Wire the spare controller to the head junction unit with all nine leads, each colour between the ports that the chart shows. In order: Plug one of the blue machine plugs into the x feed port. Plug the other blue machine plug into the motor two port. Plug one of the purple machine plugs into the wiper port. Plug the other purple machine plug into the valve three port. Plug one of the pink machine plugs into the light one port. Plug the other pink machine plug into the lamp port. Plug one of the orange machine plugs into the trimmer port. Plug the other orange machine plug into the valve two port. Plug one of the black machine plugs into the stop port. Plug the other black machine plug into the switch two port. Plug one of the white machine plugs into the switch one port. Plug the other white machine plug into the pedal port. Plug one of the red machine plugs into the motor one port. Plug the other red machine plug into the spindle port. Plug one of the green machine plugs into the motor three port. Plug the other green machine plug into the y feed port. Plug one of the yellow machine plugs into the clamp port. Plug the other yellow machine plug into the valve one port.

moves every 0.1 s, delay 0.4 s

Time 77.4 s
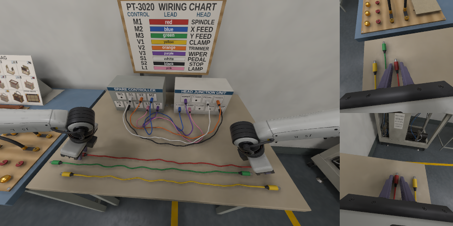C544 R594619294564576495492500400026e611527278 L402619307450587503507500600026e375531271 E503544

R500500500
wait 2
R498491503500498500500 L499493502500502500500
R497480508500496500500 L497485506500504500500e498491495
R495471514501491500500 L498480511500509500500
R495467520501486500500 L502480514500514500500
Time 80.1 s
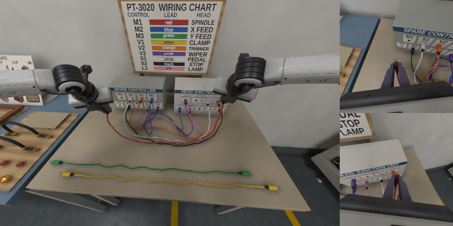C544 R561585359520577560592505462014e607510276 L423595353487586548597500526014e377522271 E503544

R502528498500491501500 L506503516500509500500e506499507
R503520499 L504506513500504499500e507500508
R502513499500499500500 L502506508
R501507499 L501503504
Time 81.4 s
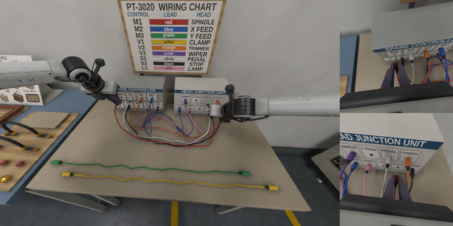C544 R555610360498576565600507494014e611525277 L430595369503586550600500494014e382522278 E503544

R501499512 L501499512
R501500515 L501500515
R501500517 L501500517
R501500517 L501501517
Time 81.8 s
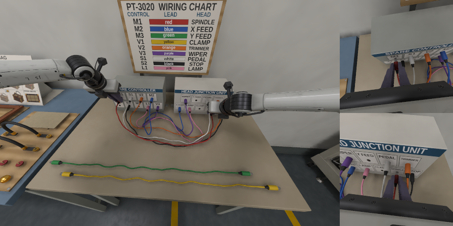C544 R556610366499576565600507494014e608524279 L430596373503587550600500494014e384522280 E503544

L500501512
R500500506 L500500506
R500500499 L500500499
R500500498 L500500498
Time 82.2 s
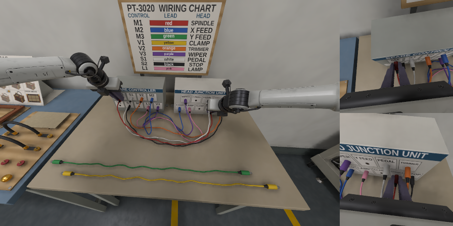C544 R556610370499577564600507494014e606524282 L430596378503587549600500494014e387522285 E503544

hold
hold
hold
hold
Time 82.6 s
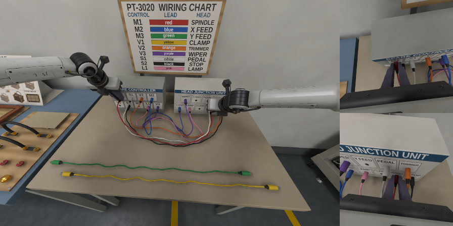C544 R556610369499577564600507494014e607524281 L430595376503587549600500494014e386522282 E503544

L500500498
hold
hold
L500499499500500500500
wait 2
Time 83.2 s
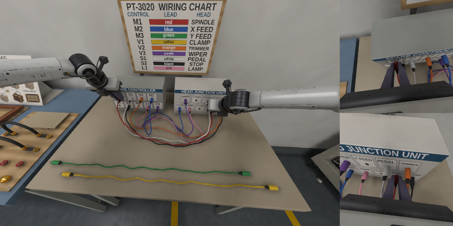C544 R556610369499576564600507494014e607525280 L430595376503586550600500494014e386522282 E503544

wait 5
R500500498500500500510 L500500500500500500510
R500500498500500500508 L500500500500500500508
hold
hold
R501500499
hold
R501498498 L500498497
R500491492 L499491490
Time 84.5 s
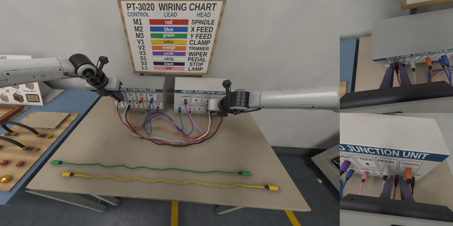C544 R556610369499576565600507494024e607525281 L430596376503586551600500494024e386522282 E503544

R500483486500502501500 L498485482500499501500
R499476481500506501500 L496487474500494501500
R500474476499511501500 L491494470501488501500
R502478471498516501500 L483500470501484501500
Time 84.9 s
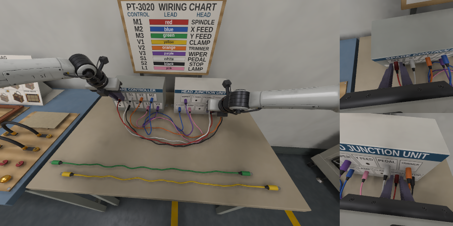C544 R556610368499577564600507494022e607524280 L430595376503586550600500494022e386522282 E503544

R504483467497518501500 L477503470501482501500
R506487465497519501500e495486499 L474504471501481502500
R507489463497519501500 L472504472501481502500
R508490463497519500500 L472505472501481502500
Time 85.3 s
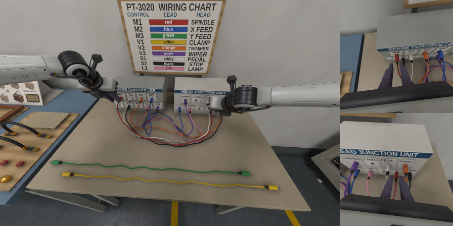C544 R556601360503577564599508485022e610520277 L428591366497586551600501503022e380520276 E503544

R508491463497519500504 L472505473501481502504e492501488
R508493463497520501500 L472504473501481502500
R508493462497520501500 L472504473501481502500
R508492462497519501500 L471504473502480501500
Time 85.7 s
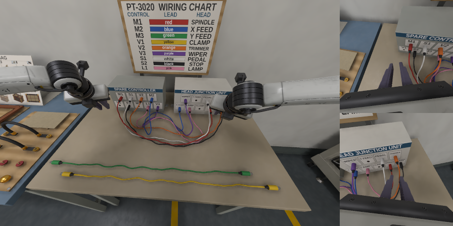C544 R558594345519579558591509459022e609514276 L417592353481584550595503531022e375521269 E503544

R508493462497519501500 L472505472502480501500
R509496462497519501500e496492500 L473506471501481502500
R509500462497519501500 L475508471501481502500
R508506463497520501500 L476510470501481502500
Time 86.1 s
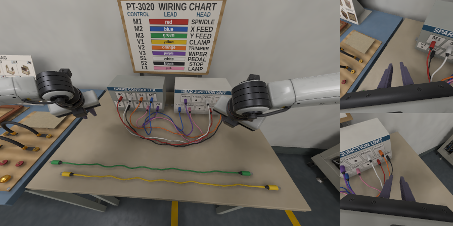C544 R562590329533582547575508434026e608511275 L405594341465583545582504557026e371523263 E503544

R507512464497520501500 L479512469501481502500
R507519467497519501500 L482513468501481502500
R507524471497519501500 L485515467501481502500
R505529475497519501500 L488518467501481502500
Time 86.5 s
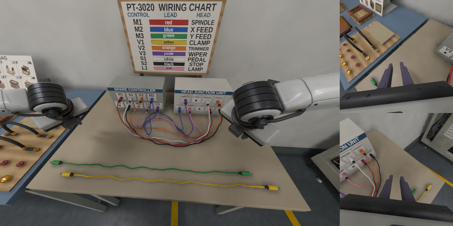C544 R566589312543584534553507416026e607508275 L393597328452581535562503578026e368526258 E503544

R504532480497518501500e495516510 L491520468501481502500
R503530485498516501500 L494518472501483501500
R502525489498513501500 L497515477501486501500
R501519492499510501500 L498512483501490501500e502499505
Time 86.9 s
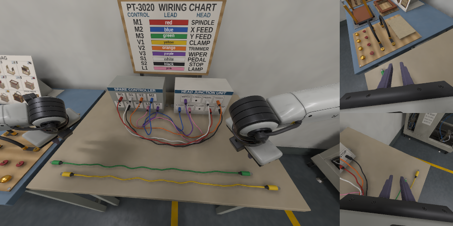C544 R569596298549586517526504404026e606512278 L385602314442579521537502593026e367530255 E503544

R501513494499507501500 L499509489500493501500e501500504
R501508497499504500500 L500505494500496500500e501501502
R500504499500502500500 L500503496500498500500
R500501500
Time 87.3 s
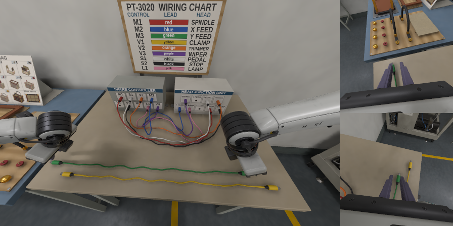C544 R570609290550586502502501400026e604519281 L382610302437577507512501599026e367533256 E503544

hold
hold
hold
hold
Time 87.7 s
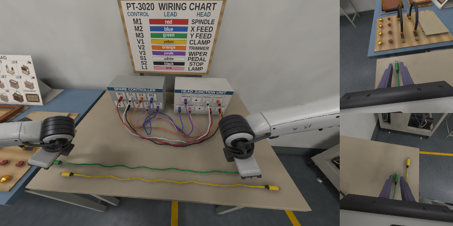C544 R571613289550586497494500400026e604522282 L382612298436576503505500600026e367532257 E503544

hold
L500500501
hold
L500500501
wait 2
R502506499 L499505500
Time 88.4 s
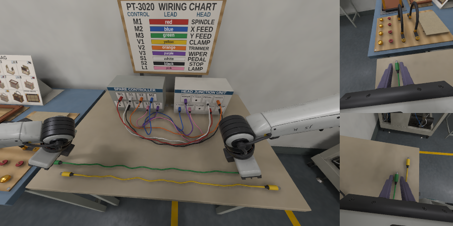C544 R571613289550587497495500400026e605522282 L382612298436576503505500600026e367532258 E503544

R504512499 L497511500
R504514500 L496514500e498508499
R504513500500500500474 L496514500500500499474
R502509500 L498510500
R501505499 L499505500
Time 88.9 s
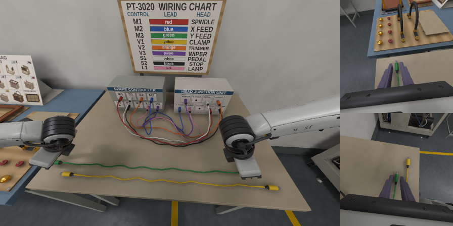C544 R571614289550587497495500400026e605522282 L382613298436576503505500600026e368532258 E503544

R500502500
hold
L500501500500500500500
hold
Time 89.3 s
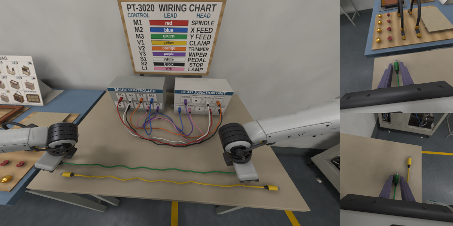C544 R573620289550586497495500400026e605526283 L380620298436577503505500600026e367536258 E503544

hold
hold
R500494506500499500500 L501491503500501500500
R500488513500497500500 L502481507500503500500
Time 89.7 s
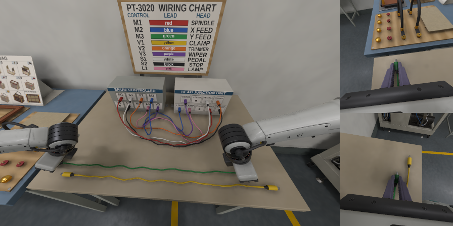C544 R573620289550587497495500400014e605526283 L380620299436577503505500600014e367536258 E503544

R501484518500493500500 L503471515500507499500
R501481522500488500500 L505465522500512499500
R501479525500486500500 L507464531501515500500
R501479528500485500500 L509466538501515500500
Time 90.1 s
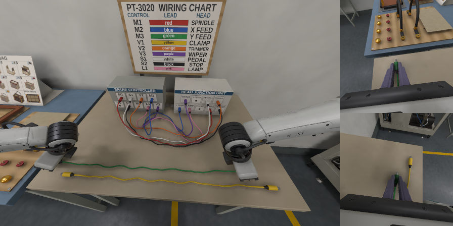C544 R573619290550587498496500400014e605526282 L380617299436577504506500600014e367535258 E503544

R500480530500484499500 L512470544500516500500
R499481531501484499500 L513474546501517500500e508485513
R498481531501484500500e501488494 L513477547501516500500e508486513
R498482531500484500500e502488494 L514477548501516500500e508489513
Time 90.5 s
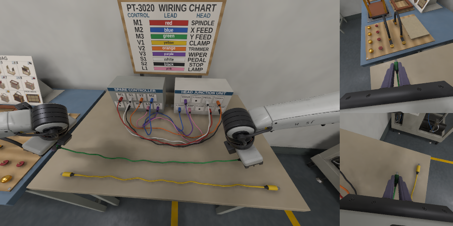C544 R573610300549587507514500401014e606521281 L383603311439577516525499597014e366533255 E503544

R498484532500484500500e502491495 L514478548501517499500e508490513
R497485533500484500500 L515478548501517499500e508489511
R496485533500484500500 L519479546501517499500
R496486533501483500500 L525480544502516499500
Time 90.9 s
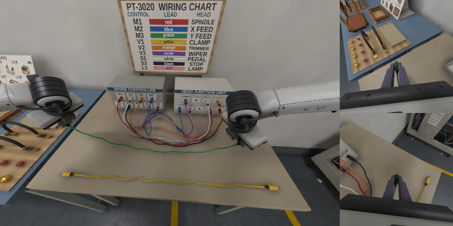C544 R572601314546587519537500407014e607515278 L389591331445578530547499588014e369526261 E503544

R495487533501483500500 L533483537502516499500
R494487533500484500500 L541485530501517500500
R491488532500484500500 L547489521501517500500
R488489531501484500500 L551492513501516499500
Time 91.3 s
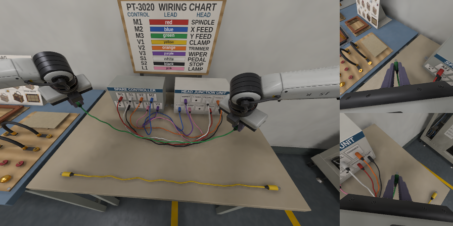C544 R571595328541587529559499419014e607512277 L396581351455578544568498574014e374521267 E503544

R483491530501484500500 L554495506501517499500e514491512
R478493527501484500500 L554498503501517499500
R473497522500484500500 L553505502500516499500
R470500518500484500500 L551513501500516499500
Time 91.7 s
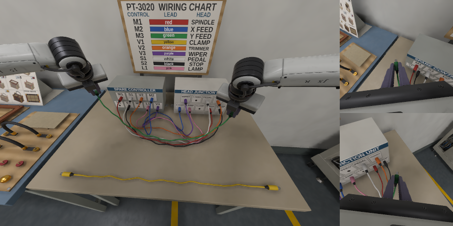C544 R568589342532587538577499436014e607511276 L415575363467577554584497555014e381518275 E503544

R467503513501484500500e488499508 L544525502501517499500
R465504509501483501500 L534536502501517498500
R465506507500483500500 L521545502500516498500
R467509508500484500500 L510549502500515499500
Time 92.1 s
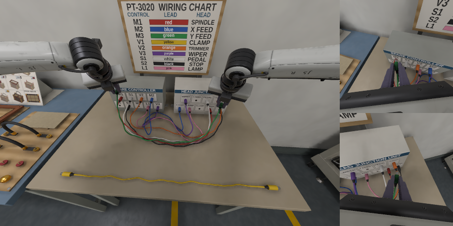C544 R557587353522587544590499456014e603512280 L438576365483577561594496533014e387515281 E503544

R472510509500486500500 L502545502501514499500e490520496
R478511509500489501500 L499538501501511499500
R486511509500494501500 L499529500500507500500
R493510508500497500500 L499521500500503500500
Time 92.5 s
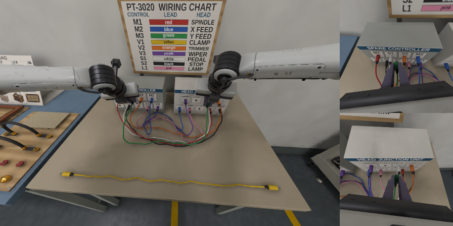C544 R542589358511587549598499480014e597512284 L451592366499577564599494509014e389522285 E503544

R498507506 L499512500
R500504503 L499507500
hold
hold
